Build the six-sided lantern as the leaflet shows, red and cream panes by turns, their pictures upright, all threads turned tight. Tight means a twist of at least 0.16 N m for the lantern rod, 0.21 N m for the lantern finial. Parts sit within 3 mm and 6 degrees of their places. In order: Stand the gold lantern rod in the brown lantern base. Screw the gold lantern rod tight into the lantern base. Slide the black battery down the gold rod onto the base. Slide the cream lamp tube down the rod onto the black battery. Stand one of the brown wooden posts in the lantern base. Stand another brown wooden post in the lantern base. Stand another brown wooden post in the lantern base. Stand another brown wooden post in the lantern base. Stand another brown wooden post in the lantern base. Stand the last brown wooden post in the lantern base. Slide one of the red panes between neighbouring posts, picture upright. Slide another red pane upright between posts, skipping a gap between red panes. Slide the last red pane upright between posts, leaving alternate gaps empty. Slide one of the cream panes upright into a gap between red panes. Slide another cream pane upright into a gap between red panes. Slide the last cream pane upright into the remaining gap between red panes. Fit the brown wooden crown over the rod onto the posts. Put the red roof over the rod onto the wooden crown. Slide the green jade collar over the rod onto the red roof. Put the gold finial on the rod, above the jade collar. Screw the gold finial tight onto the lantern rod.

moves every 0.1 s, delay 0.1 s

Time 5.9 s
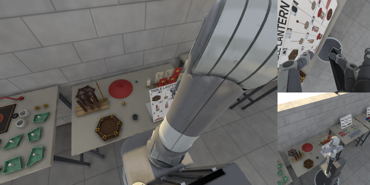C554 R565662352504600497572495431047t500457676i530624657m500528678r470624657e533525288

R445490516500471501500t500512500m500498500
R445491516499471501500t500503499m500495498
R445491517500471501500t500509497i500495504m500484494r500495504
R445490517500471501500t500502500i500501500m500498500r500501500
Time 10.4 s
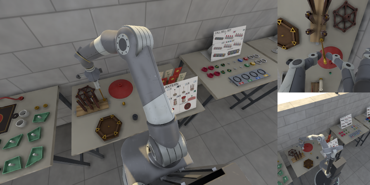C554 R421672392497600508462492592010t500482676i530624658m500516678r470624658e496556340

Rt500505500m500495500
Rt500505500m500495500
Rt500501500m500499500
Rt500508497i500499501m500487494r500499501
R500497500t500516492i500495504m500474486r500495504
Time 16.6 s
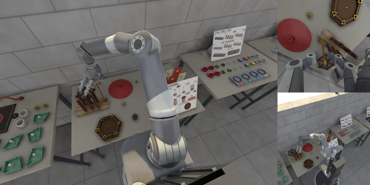C554 R420671392495600493439492421023t500476676i530625657m500522678r470624657e506568354

Rt500505500m500495500
Rm500495500
Rt500505500m500495500
Rt500505500m500495500
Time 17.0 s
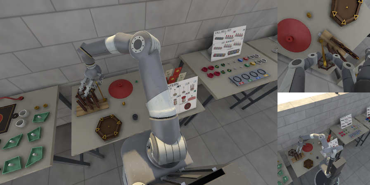C554 R420671391495600493439492421012t500481676i530625657m500516678r470624657e506568354

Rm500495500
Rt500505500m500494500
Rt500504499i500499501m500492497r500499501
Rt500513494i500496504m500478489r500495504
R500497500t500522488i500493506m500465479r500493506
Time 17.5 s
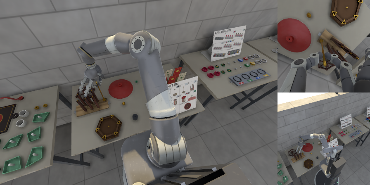C554 R420671391495600493439492421004t500485676i530625657m500512679r470624657e506568354

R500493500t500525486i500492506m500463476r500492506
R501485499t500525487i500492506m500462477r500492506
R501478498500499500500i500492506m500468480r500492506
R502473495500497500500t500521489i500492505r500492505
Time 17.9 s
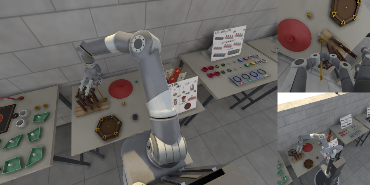C554 R420668391495600493440492421000t500489674i530616663m500506676r470616664e507567353

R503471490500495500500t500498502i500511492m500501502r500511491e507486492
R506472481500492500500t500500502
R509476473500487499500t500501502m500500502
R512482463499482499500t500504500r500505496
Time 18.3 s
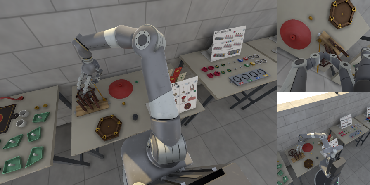C554 R422656386495600493446492416000t500488675i530622660m500508678r470620661e510560348

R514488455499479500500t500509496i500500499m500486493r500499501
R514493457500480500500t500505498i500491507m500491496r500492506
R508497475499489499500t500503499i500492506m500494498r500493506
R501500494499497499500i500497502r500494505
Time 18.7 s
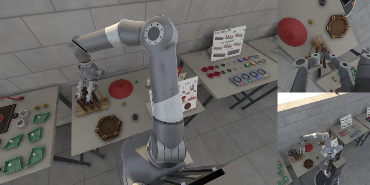C554 R427650369497600493473492404000t500489676i530619662m500508678r470622659e517550341

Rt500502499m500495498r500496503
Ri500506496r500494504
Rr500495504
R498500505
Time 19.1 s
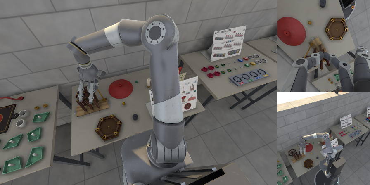C554 R428650367498600492476492403000t500488676i530610669m500508678r470615664e517550340

R495500515i500504497r500497502
R492499527500499500500t500500498i500504497m500498498r500499501
R489499538t500494499i500505496m500506499r500506496
R487501541t500486500i500505496m500515500r500512492
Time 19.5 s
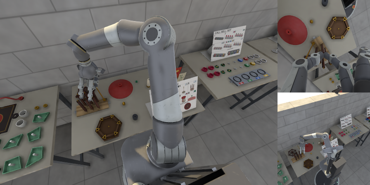C554 R426650374498600492476492403000t500488676i530616665m500508678r470611668e515553343

R488504537t500485501i500505496m500517501r500512490
R491505527501499500500i500505496r500508493
R495507516i500505495m500506500
R498507507t500498500
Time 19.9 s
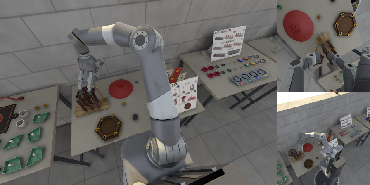C554 R421651389499600491477491403025t500475676i530621660m500523678r470623658e507562349

R500506502
R500504500t500501500
hold
R500500500
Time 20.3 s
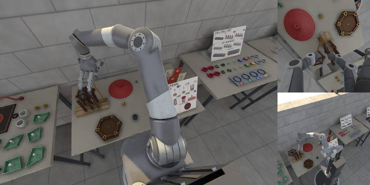C554 R420654391499600492478492403029t500473676i530624657m500525678r470624657e506564350

Rm500499500
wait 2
R494501505500505500500t500502499m500498499
R488502511499511501500t500507498i500497503m500491497r500497503
R481503517499517501500t500503499i500500501m500497499r500501500
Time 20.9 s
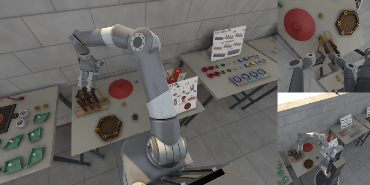C554 R419654392498600492475492404027t500474676i530625657m500524678r470624657e504564351

R477504520500520500500t500507498i500496504m500491497r500496504
R477506519501519500500t500498501i500501499m500503502r500501499
R480510517501517500500t500503500i500499500m500496500r500499501
R486517513500513500500t500497501i500504496m500505502r500503497e486521506
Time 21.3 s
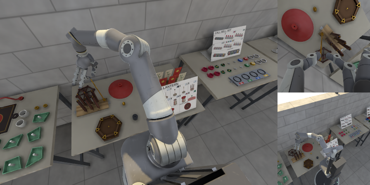C554 R410656400496600492449491414015t500479675i530621660m500517676r470622660e495572352

R491524509501509501500t500498501m500503501
R495528505i500503497
R498527501i500503497r500504497
R500522499500500500500
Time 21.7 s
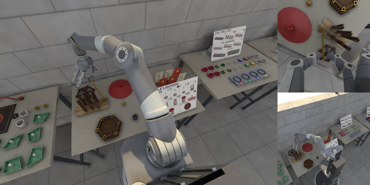C554 R405666404494600493437491423021t500477676i530620661m500521678r470622660e490580355

R501515500i500503497r500502498
R500509500i500503497
R500505500i500506495
R500503500i500507494
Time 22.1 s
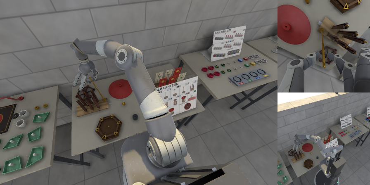C554 R405673404495600493437491423021t500476676i530618663m500521678r470625657e489584356

hold
hold
hold
hold
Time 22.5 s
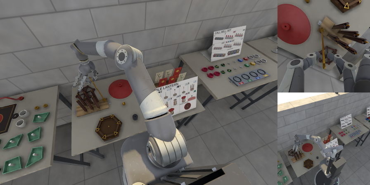C554 R405674404495600493437491423021t500476676i530624657m500521678r470625657e489584356

R501499500t500505500m500496500
R501499499
R501500499t500505500m500496500
Rt500505500m500496500
Rt500505500m500496500
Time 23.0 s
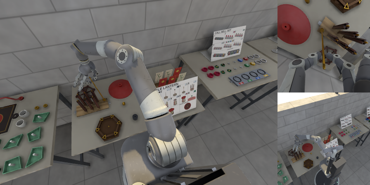C554 R405674404494600493437491423013t500481676i530625657m500517678r470625657e490583356

Rt500505500m500496500
Rt500505500m500495500
Rt500505500m500495500
Rt500502499m500497499
Rt500505497i500498502m500491496r500496504
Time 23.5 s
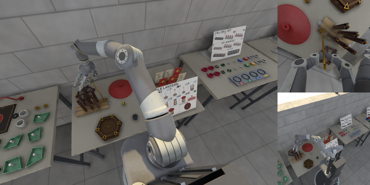C554 R405674404494600493437491423004t500486676i530625657m500513679r470625657e490583356

R501500499t500509496i500493506m500485493r500493506
R502499498t500511495i500490508m500484492r500493506
R504498497t500511495i500491507m500483492r500492506
R507497495t500511495i500492506r500492506
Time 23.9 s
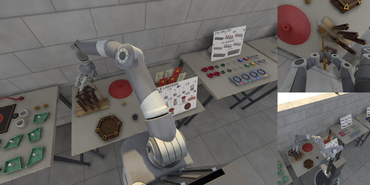C554 R406674403495600493437491423001t500487676i530617664m500512677r470618663e490583356

R510496493i500492505r500492506
R512495489t500512495i500492505m500483492r500492505
R514495487i500492505r500492505
R516495486i500492505r500493504
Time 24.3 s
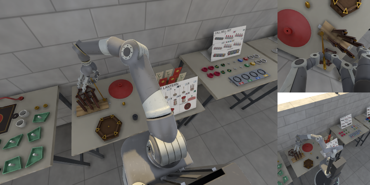C554 R410672400494600494437492423001t500487675i530607670m500512677r470608670e495578356

R517496487i500492504m500482492r500492504e519487499
R515497488
R512498489r500494503
R509498491i500496502r500494503
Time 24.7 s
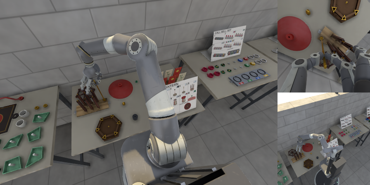C554 R417671394494600494437492423000t500490674i530599675m500507676r470600674e503571355

R507499494i500496502r500495502
R504498497t500500501i500527482m500501502r500527482
R502497498t500501501m500499502
R501498498
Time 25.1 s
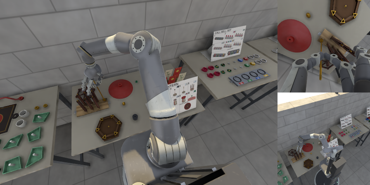C554 R420670392494600494437491423000t500489675i530610668m500509677r470610669e506568354

R501499499t500504499i500506495m500494498r500506495
Rt500509496i500497502m500486494r500498502
Rt500505498i500491508m500494497r500491507
R500499500t500504499m500496498
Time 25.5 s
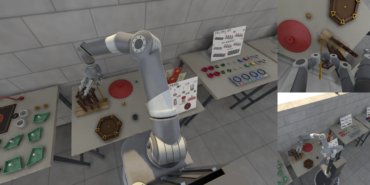C554 R420670391494600493437491423000t500490676i530621660m500508678r470622659e507568354

Rt500503499i500492506r500495504
R500500500i500497502r500502498
Rm500496498
R500500501t500502498i500499500r500505496
R497501504500502500500t500498499i500502498m500501499r500507494
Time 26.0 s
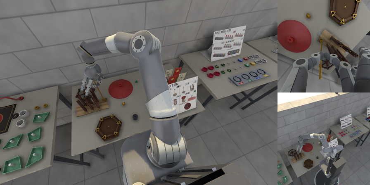C554 R420670391494600493437491423000t500490676i530613666m500509678r470611668e507568354

R494503506500504500500t500490500i500508494m500509500r500508494
R492504508500504500500t500486500i500511491m500514500
R493504508500504500500i500509492r500513489
R494503508501504500500t500492500r500510492
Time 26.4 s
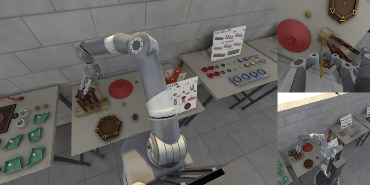C554 R418671394494600493433491426010t500483676i530619661m500516678r470615665e504570355

R494503507501503500500i500503498r500505496
R495503505500502500500r500503497
R497502504500502500500m500500501
Rm500499500
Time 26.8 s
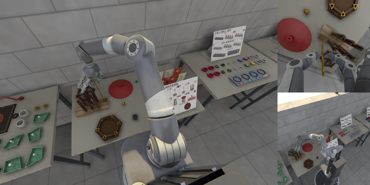C554 R415672397494600494430492429025t500475676i530626656m500523678r470623659e501573355

hold
R500500500
hold
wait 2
R495499504500501501500t500504500m500496500
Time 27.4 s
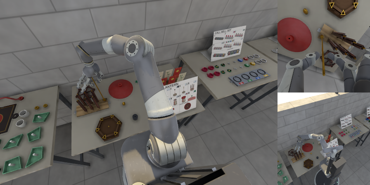C554 R415673398494600494429492430024t500475676i530625657m500522678r470624657e501573355

R491498509
R491498510500501500500t500504500
R493499509i500499501m500496499r500499501
R495499506t500502500i500499500m500499500r500501500
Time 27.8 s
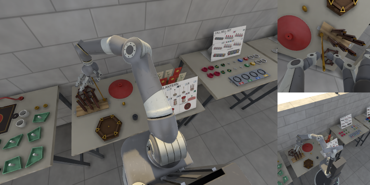C554 R412672400494600494428491431017t500478676i530625657m500519678r470624657e498576356

R496499504t500503499i500499501m500495498r500499501
Rt500499500i500501499m500501500r500500499
Rt500500501i500504496m500501501
Rt500500501i500503497r500504497
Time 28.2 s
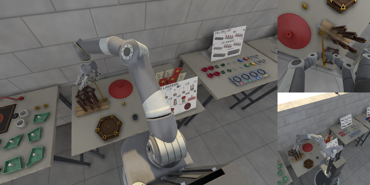C554 R410672402494600494428491431012t500480675i530622659m500516677r470622659e495578356

hold
Ri500503497r500504496
Rr500501499
Rt500505500i500502498m500495500
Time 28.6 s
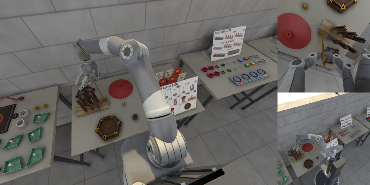C554 R410672402493600494428491431015t500480676i530622659m500518678r470625657e496578356

R499500501t500506500
R498500501i500503497m500494500
Rt500506500m500494500
R500500500t500501499m500499499
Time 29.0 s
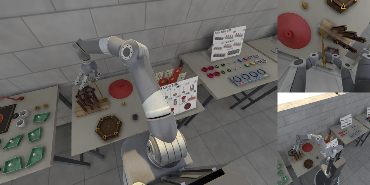C554 R409672403493600494428491431006t500484676i530621660m500514678r470625657e495578356

Rt500504498i500503498m500494497r500498501
Rt500507497i500499501m500489495r500493506
Rt500509496i500494505m500486494r500493506
Ri500492506r500492506
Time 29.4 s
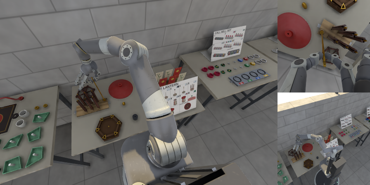C554 R409672403493600494428491431003t500486676i530622660m500512678r470621660e495578356

Ri500491507r500492506
Ri500492506r500492506
Ri500492505r500492505
Rr500492505
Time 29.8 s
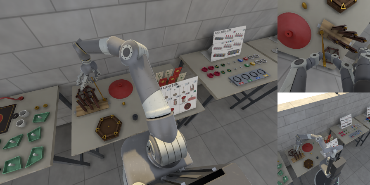C554 R409672403493600494428491431003t500486676i530612668m500512678r470612667e495578356

Ri500497502r500492505
Ri500494503r500492505
Rr500492504
R501499499i500496502
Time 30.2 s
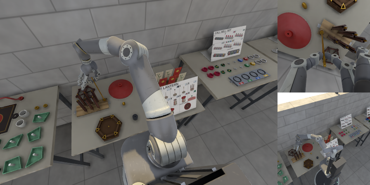C554 R409672403493600494428491431003t500486676i530604672m500512678r470602673e495578356

R503499497i500496502r500496502
R504498496i500495502r500496501
R504498496
R503499496
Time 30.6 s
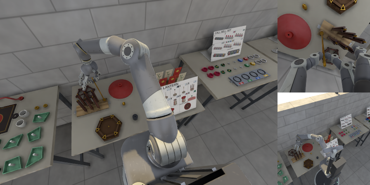C554 R410671401493600494428491431003t500486676i530598675m500512678r470595676e496577356

R503499497i500498501
hold
hold
hold
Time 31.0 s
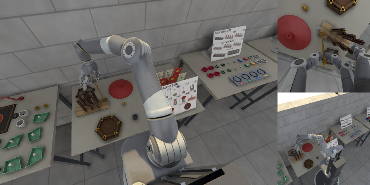C554 R411671401493600494428491431003t500486676i530595676m500512678r470594676e498575355

R502499498
R504498495
R507498492
R510498490
R512498489e514491499
